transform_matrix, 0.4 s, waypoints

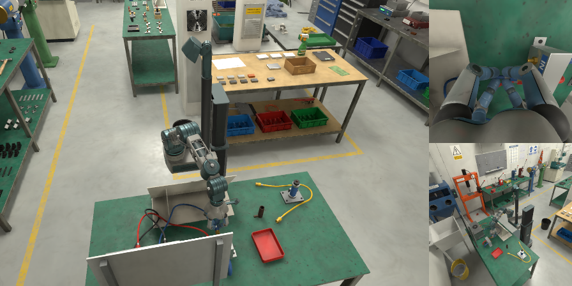R -19 626 97, 0 5 -100, 69 72 3, 14, tips 0 -16 156, 18 0 157, 0 17 157, -14 0 155. Base. Camera 194 1364 1271, -19 -73 -66, -98 22 4
matrix: -0.722 0.691 -0.003 -0.019 0.690 0.722 0.051 0.626 0.037 0.035 -0.999 0.097; gripper: 0.014; thumb: 0.000 -0.016 0.156; index: 0.018 0.000 0.157; middle: 0.000 0.017 0.157; ring: -0.014 0.000 0.155
base: 0.000 0.000 0.000

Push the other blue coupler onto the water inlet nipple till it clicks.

matrix: -0.706 0.708 -0.001 -0.018 0.707 0.705 0.050 0.626 0.036 0.034 -0.999 0.098; gripper: 0.000; thumb: 0.000 -0.004 0.150; index: -0.003 0.000 0.146; middle: 0.000 -0.004 0.146; ring: 0.003 0.000 0.146
